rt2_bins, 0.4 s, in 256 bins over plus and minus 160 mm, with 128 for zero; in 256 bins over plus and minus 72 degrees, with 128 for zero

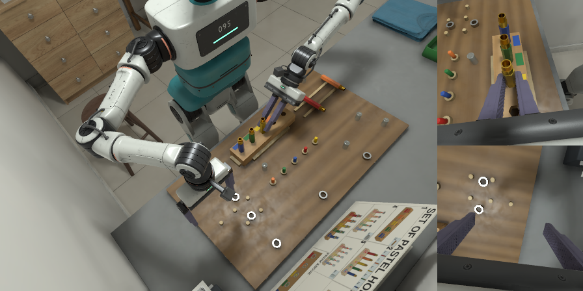R 494 -358 175, 0 0 -100, 6 -100 0, 128. L 354 -29 89, 4 -70 -71, -100 -6 0, 19. Base. Camera 809 -448 970, -48 24 -84, 62 77 -14

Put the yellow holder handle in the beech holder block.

0 128 128 128 128 128 128 0 128 128 125 128 128 128 197 128 128 128
